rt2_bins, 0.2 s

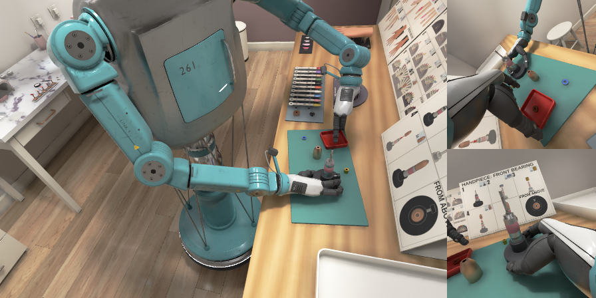R 439 126 21, 1 86 -51, 99 4 10, 67, tips 17 14 125, 22 91 128, 5 101 126. L 381 299 70, 0 0 -100, -44 90 0, 72, tips 15 12 123, 16 -106 124, 6 -43 74. Base. Camera 663 -383 719, -56 42 -71, 70 70 -14

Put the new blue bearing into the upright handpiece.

0 128 128 128 128 128 128 116 128 128 128 128 128 128 128 128 128 124 126 134 128 128 128 111 128 117 129 127 139 130 128 128 128 128 128 128
